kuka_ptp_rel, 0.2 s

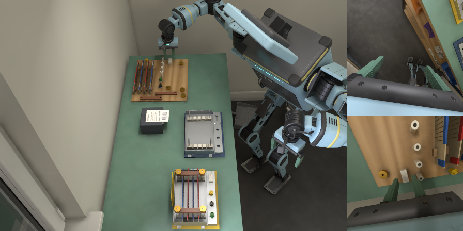R joints 114 113 -89 109 91 -85 -53, 274 -623 63, 0 -1 -100, 76 -66 0, 34. L joints 142 65 -92 118 106 -101 54, 429 317 201, 0 0 -100, 0 -100 0, 110. Torso joints 355. Base. Camera 1243 713 1445, -38 -53 -76, -76 64 -7

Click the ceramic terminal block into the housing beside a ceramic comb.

R: PTP_REL {A1 -0.79, A2 -0.09, A3 -2.05, A4 0.03, A5 -0.67, A6 3.05, A7 0.37}
